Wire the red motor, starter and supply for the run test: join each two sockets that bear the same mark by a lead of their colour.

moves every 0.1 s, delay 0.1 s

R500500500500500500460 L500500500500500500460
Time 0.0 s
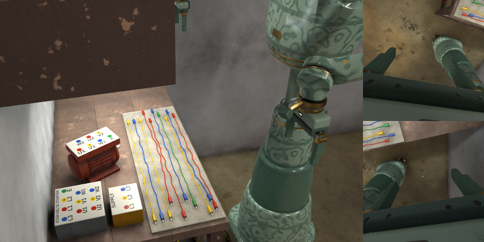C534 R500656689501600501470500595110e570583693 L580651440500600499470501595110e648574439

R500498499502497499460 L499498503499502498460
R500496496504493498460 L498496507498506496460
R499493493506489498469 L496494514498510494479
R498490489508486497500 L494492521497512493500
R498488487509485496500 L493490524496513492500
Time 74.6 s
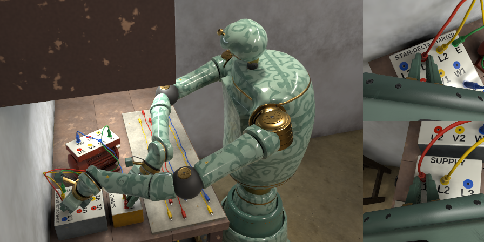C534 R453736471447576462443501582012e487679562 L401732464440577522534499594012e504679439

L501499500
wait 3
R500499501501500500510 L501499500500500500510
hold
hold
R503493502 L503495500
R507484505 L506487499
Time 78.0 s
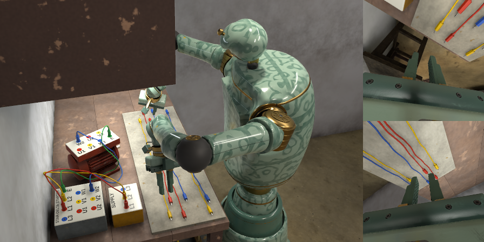C534 R466721596484587547402481503022e490653638 L489721469509588453587516546022e507647432

R495527549516491495500 L526529507488507489500
R495529543516490495500 L521529506488507489500
R496531535516490494500 L516528505489507489500
R498527522515492495500 L510523503490506490500
R499520511512493496500 L504516501492505492500
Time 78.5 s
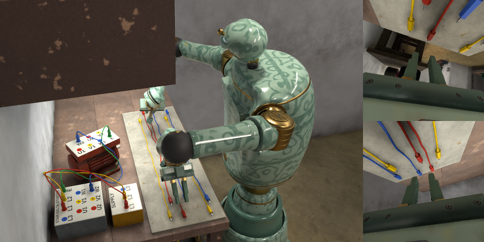C534 R463736620483572567402494482022e495665644 L501737473518572433595505531022e497657450

R499511504507495498500 L501509500495504495500
R500504501
R501500500501500500500
hold
hold
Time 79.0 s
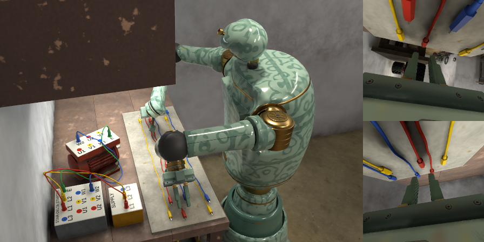C534 R463742623481564574403500475022e493669641 L502742473520564426597500526022e495662457

hold
R500507500 L499507499e501509497
R499514499 L498513499e501515497
R499516499499499500500 L499515499
R500513500 L500513500
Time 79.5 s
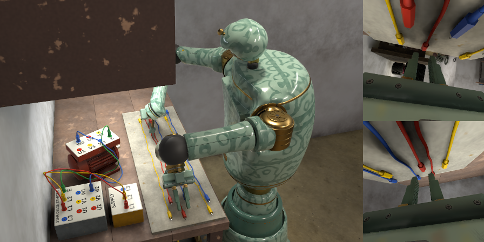C534 R462745623481564574403500475022e492671640 L502745473520564426597500526022e495665457

R501508501 L501509500
R501505500 L501505500
R500503499 L500502500
hold
R500501500500500500500
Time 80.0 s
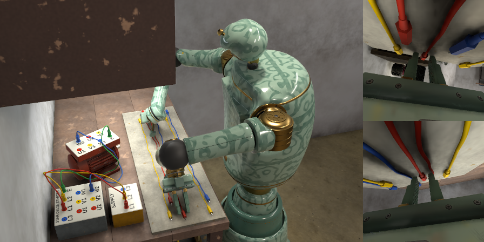C534 R462749623480564574403500474022e492674640 L502750472520564426597500526022e495669457

R500501500500500500478 L500500500500500500478
hold
hold
hold
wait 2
R505496493495502500500 L498493503504498503500
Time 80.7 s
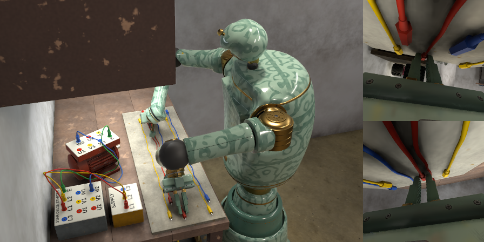C534 R462749623479564574403499474012e492674640 L502750472520564426597500526012e495669457

R509489484490504501500 L495484506507496507500
R512479473487506503500 L490473507509494509500
R515471465486507503500 L485465506511493510500
R513467462485507503500 L480463504512492510500e511472473
R509466461484508503500 L478464501511493510500e513477473
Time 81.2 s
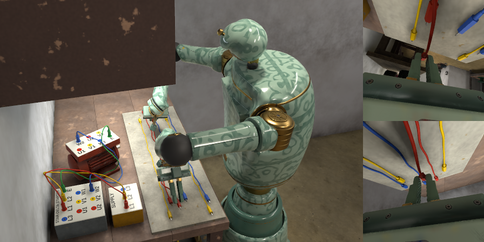C534 R468740610482577561402491484012e492668641 L496737476516578439593509536012e497658449

R506465461484508503500 L476464498511493511500
R503464462484507503500 L475466497511493511500
R500463463485507503500 L474467496511493511500
R497463464485507503500 L472468494511493511500
R493463464484508503500 L471469493512492511500
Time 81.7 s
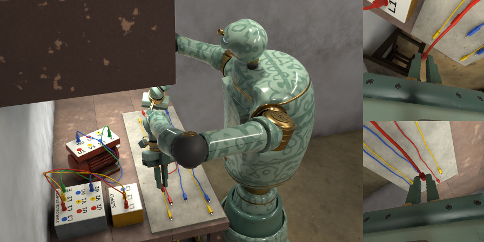C534 R469720589484591538402482502012e490655638 L482717474505591460584518551012e506647435

R490463464484508503500 L470470493512492511500
R487464465484507503500 L469472493511493511500
R484464467484507503500 L468472492511493511500
R481465467484507504500 L467473492512493511500
R479467467484507504500e496497492 L466475491512493511500
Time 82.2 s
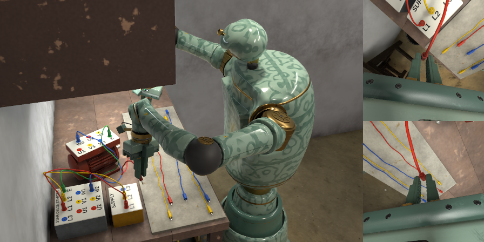C534 R462700570482598512405480522012e489646634 L464701470490598481572520567012e514644425

R476467468484507504500 L464477490512493511500
R473469469484507504500 L463479490511493511500
R470472469484507504500 L462481490511493512500
R467475470484507504500 L462484491512493512500
R464478471484507504500 L459488491512493512500
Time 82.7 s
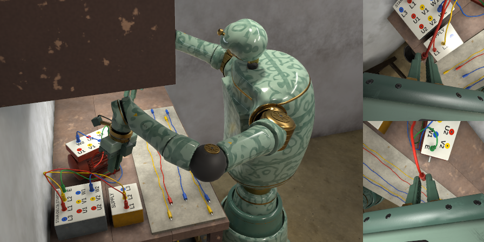C534 R447684552475596486410483541012e486644628 L444689464472596500558517580012e516646421

R462481471484507504500 L458493491511493511500
R458487472484507504500 L458501493511492511500
R456493473484508505500 L458509494512492512500
R455502475485508505500 L462519496512493512500
R456510477485507504500 L469528499511493512500
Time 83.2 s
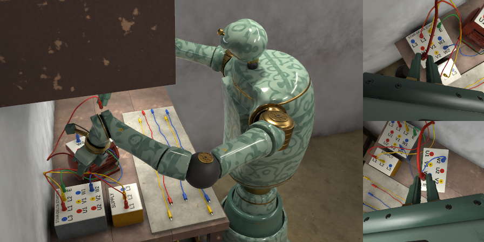C534 R424676537466586462418492556012e481649617 L421690459452586515543508590012e513654423

R458521479487506504500 L477537501510494510500
R462531482490505504500 L485542503508496508500
R471540486494503503500 L493544505
R480546491 L500543506501499502500
R490546495500501501500 L505539507
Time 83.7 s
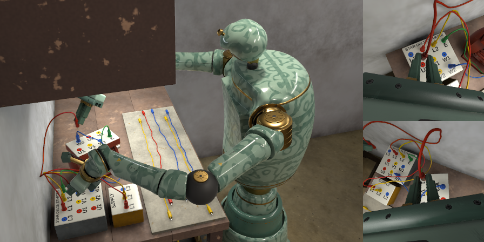C534 R404691526459576450423500564012e478662605 L411711460440577522535501594012e513669424

R499541497 L507533505
R503530498 L507524503
R504519500 L505515502
R503509501 L503507501
hold
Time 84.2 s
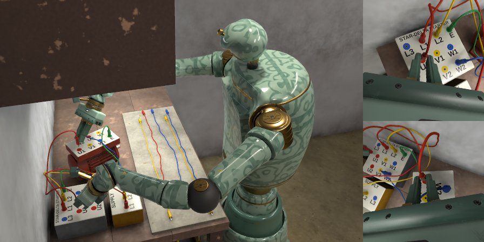C534 R404708525458576451423499564012e478672603 L414725462439576521534501594012e514677424

hold
hold
R501502500 L500503501501500500500
R500505500 L500506502
R500507500 L500507501501500500500
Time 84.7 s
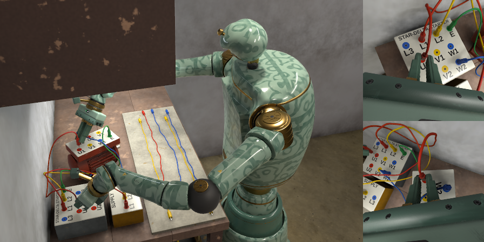C534 R404709525458576451423499564012e478673603 L414726462439576522534500594012e514677424

R500507500 L500507500
R501507500 L501507500
R501508501 L501507501
hold
L501502501
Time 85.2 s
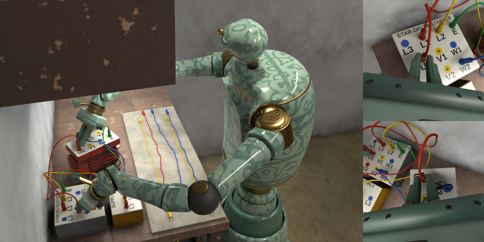C534 R404713525458576451423499564012e479675603 L414730462439576522534500594012e515679424

R501501500
hold
R501502500 L501501500
R501506500501500499500 L501505500500500498500
R501510500 L500509501
R501513500502500498500 L500512501499500498500
R501514500 L500513501499501497500
